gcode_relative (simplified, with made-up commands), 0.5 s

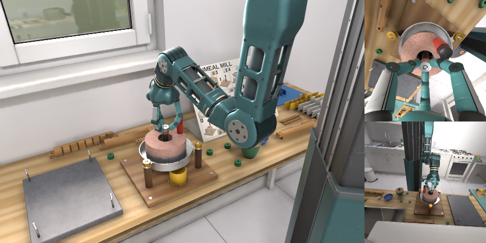R 342 -211 168, 0 0 -100, -66 75 0, 23, tips 0 -20 152, 17 10 152, -17 10 152. Base. Camera 140 552 633, 16 -85 -50, -98 -18 -2

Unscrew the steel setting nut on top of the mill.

G91 G1 X-0.4 Y0.4 Z-0.1 A0.1 B0.3 C-31.9 S30.1
M100 (thumb) 0.0 -8.7 1.6
M100 (index) 9.0 5.1 1.6
M100 (middle) -8.7 5.0 2.6
